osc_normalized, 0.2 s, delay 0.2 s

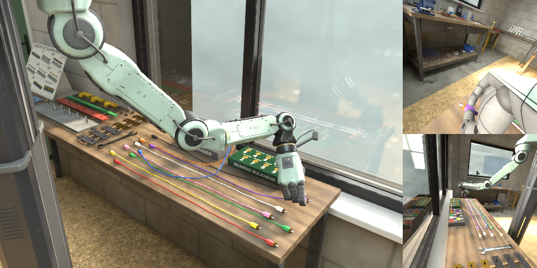R 699 -36 43, 28 -18 -94, -47 -88 3, 1, tips 22 40 129, 25 67 131, 8 53 78, -14 51 70. Base. Camera 182 -883 742, 19 88 -44, 98 -21 0

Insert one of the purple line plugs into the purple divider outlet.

[-0.075, 0.130, 0.127, -0.018, 0.119, 0.347, 1.00, 0.003, 0.008, -0.009, 0.002, -0.006, -0.008, 0.000, 0.000, 0.000, 0.000, 0.000, 0.000, 0.000, 0.000, 0.000]
